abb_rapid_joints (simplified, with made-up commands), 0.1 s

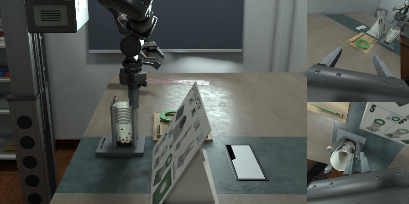R joints 87 48 -122 134 -65 -25 -36, 331 -308 187, 0 0 -100, 47 -88 0, 15. L joints 54 74 -110 101 16 33 -127, 427 324 214, 39 -86 -31, -91 -42 2, 88. Torso joints 864. Base. Camera 352 -1556 625, 4 94 -33, 100 -4 -1
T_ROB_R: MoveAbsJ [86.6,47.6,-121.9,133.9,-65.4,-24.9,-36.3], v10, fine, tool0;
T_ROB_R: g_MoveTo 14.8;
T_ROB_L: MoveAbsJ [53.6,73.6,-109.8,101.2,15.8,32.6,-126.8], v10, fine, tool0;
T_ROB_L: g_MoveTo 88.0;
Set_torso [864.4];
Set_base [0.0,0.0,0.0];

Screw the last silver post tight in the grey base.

T_ROB_R: MoveAbsJ [86.5,47.6,-121.9,134.2,-65.5,-25.1,-6.5], v20, fine, tool0;
T_ROB_R: g_MoveTo 0.0;
T_ROB_L: MoveAbsJ [53.6,73.7,-109.8,101.2,15.9,32.7,-126.9], v10, fine, tool0;
Set_base [-0.1,0.0,0.0];
